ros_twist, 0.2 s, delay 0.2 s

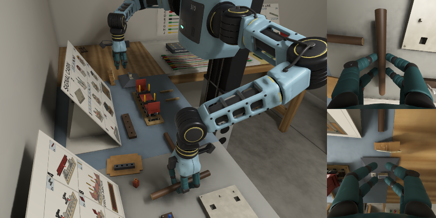R 371 -237 101, -1 0 -100, 3 -100 0, 15, tips 19 -16 131, 19 16 131, -19 15 131, -19 -16 131. L 332 484 36, 0 0 -100, -10 100 0, 13, tips 19 14 131, 19 -15 131, -19 -14 131, -19 15 130. Base. Camera 545 839 588, -30 -76 -58, -94 34 4

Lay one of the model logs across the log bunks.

right_twist: {linear: {x: 0.000, y: 0.000, z: 0.000}, angular: {x: 0.00, y: 0.00, z: 0.00}}
right_gripper: {position: 0.016}
right_thumb: {thumb_x: 0.000, thumb_y: 0.000, thumb_z: 0.000}
right_index: {index_x: 0.000, index_y: 0.000, index_z: 0.000}
right_middle: {middle_x: 0.000, middle_y: 0.000, middle_z: 0.000}
right_ring: {ring_x: 0.000, ring_y: 0.000, ring_z: 0.000}
left_twist: {linear: {x: -0.011, y: -0.222, z: 0.117}, angular: {x: -0.01, y: 0.02, z: -0.87}}
left_gripper: {position: 0.000}
left_thumb: {thumb_x: 0.000, thumb_y: 0.000, thumb_z: 0.000}
left_index: {index_x: 0.000, index_y: 0.000, index_z: 0.000}
left_middle: {middle_x: 0.000, middle_y: 0.000, middle_z: 0.000}
left_ring: {ring_x: 0.000, ring_y: 0.000, ring_z: 0.000}
cmd_vel: {linear: {x: 0.000, y: 0.000}, angular: {z: 0.00}}
